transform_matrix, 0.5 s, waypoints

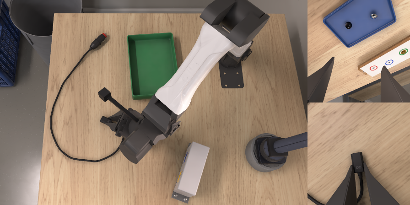R 425 -98 23, 48 -21 -85, -44 -90 -3, 17. L 344 299 109, 33 -5 -94, 68 70 21, 75. Camera 355 144 848, -6 -34 -94, -100 4 5
right matrix: 0.756 -0.440 0.485 0.425 -0.386 -0.898 -0.213 -0.098 0.529 -0.026 -0.848 0.023; gripper: 0.017
left matrix: -0.650 0.685 0.330 0.344 0.713 0.699 -0.046 0.299 -0.262 0.206 -0.943 0.109; gripper: 0.075

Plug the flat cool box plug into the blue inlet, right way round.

right matrix: 0.545 -0.649 0.531 0.401 -0.787 -0.615 0.057 -0.085 0.290 -0.449 -0.845 0.053; gripper: 0.007
